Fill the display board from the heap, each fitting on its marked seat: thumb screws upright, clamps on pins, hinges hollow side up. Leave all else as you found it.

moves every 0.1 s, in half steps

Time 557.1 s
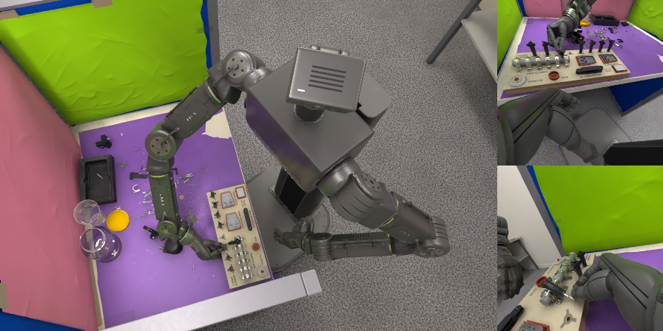C570 R485839301584552518520501402000t512534605i514543605m506537561r492534554l482533549e443764365 L541839321508572569588462530081t513510603i518411604m503410605r489410602l476412586e625765297

hold
Rt501505498i501497499
Rt501506498i501496499m500500499r500500499l500500499
Rm500500498
hold
Rm500500498r500500499l500501499
Rr500500498l500500499
Rt500503498i500499499r500500499l500500499
Rt500495499i499507500m500500502r500500501l500500501
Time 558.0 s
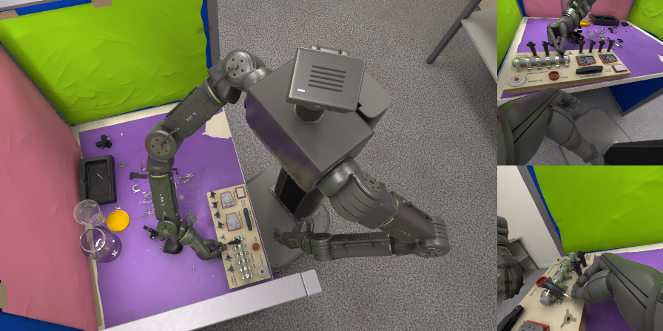C570 R485839301584552518520501402000t512534605i514543605m506537559r492534552l482533547e443764365 L541839321508572569588462530081t513510603i518411604m503410605r489410602l476412586e625765297

Rt500488499i499514500m500500504r500499502
Rt500488500i498516501r500499502
Ri499510500r500500502l500500501
hold
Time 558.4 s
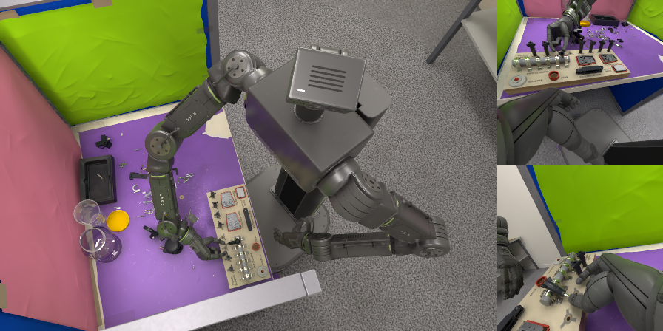C570 R485839301584552518520501402011t512523604i513557606m506537562r492533554l482533549e443764365 L541839321508572569588462530081t513510603i518411604m503410605r489410602l476412586e625765297

Rt500499500
Rl501500501
hold
Rt500501500
hold
R500498502
R496482502
R490464501
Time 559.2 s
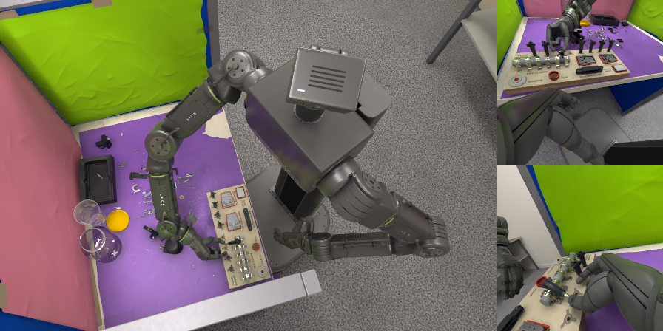C570 R484839301584552518520501402012t512523604i513557606m506537563r492534555l482533550e443764365 L541839321508572569588462530081t513510603i518411604m503410605r489410602l476412586e625765297

R492450501491504509500
R497444506479510522500
R511450511463518538500
R522460517452524553500
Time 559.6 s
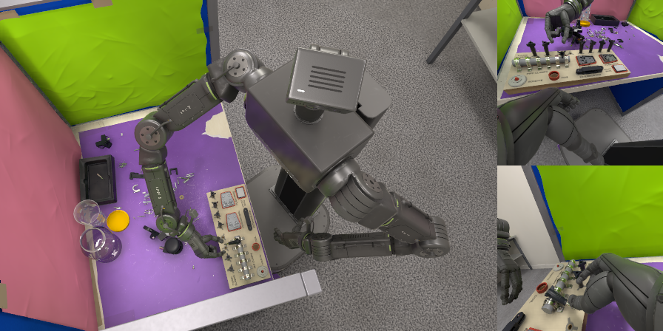C570 R484832301579560510517495401012t512523604i513557606m506537563r492534555l482533550e436758372 L541839321508572569588462530081t513510603i518411604m503410605r489410602l476412586e625765297

R530470520448526564500
R534476520449526573500
R538478519462524582500
R541480515476520588500
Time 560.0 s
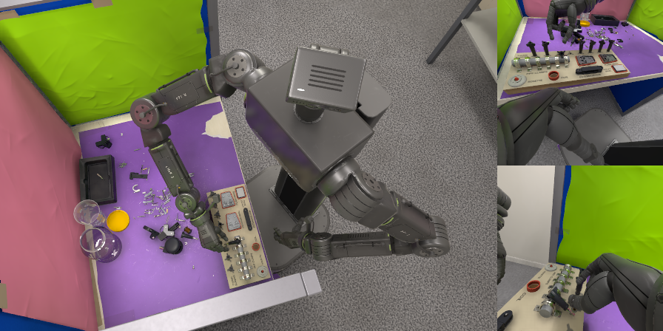C570 R488829303552584482509474404012t512523604i513557606m506537563r492534555l482533550e433759387 L541839321508572569588462530081t513510603i518411604m503410605r489410602l476412586e625765297

R541480513496516588500
R539484511514512586500
R533490510527510580500
R527494511532508572500e529460360
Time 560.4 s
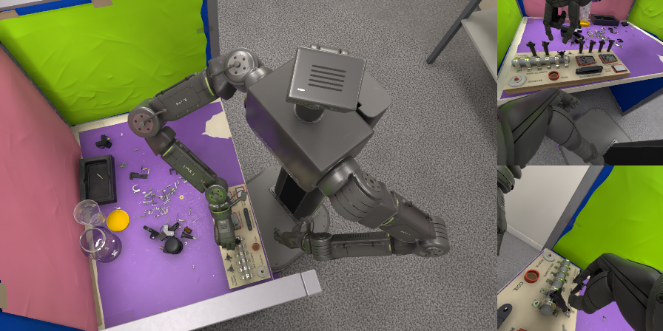C570 R493827304509598481513480403012t512523604i513557606m506537563r492534555l482533550e433754375 L541839321508572569588462530081t513510603i518411604m503410605r489410602l476412586e625765297

R523496513529506560500e538480386
R519496510524506549500e540500418
R513496508518504534500e532510449
hold
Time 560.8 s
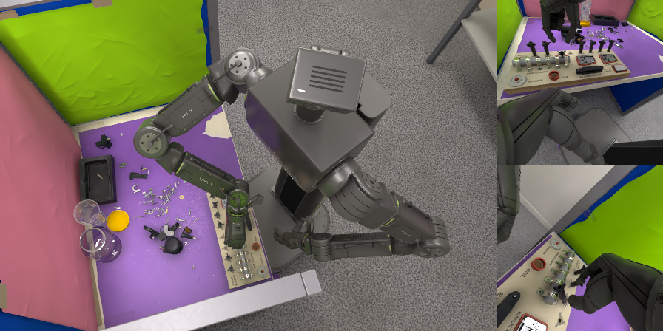C570 R495827305480598495513497401012t512523604i513557606m506537563r492534555l482533550e438752361 L541839321508572569588462530081t513510603i518411604m503410605r489410602l476412586e625765297

hold
hold
hold
hold
